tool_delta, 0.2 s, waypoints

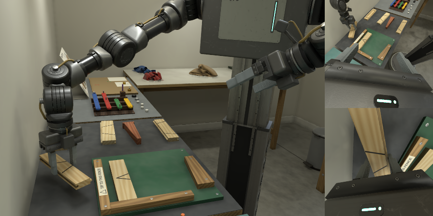R -277 437 729, 0 100 0, 69 0 73, 49. L 212 156 665, -62 58 53, 75 22 63, 110. Base. Camera 1361, 1 32 95, 100 -4 0

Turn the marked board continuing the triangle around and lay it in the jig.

R489511496500500466490 L500500500 B500500500
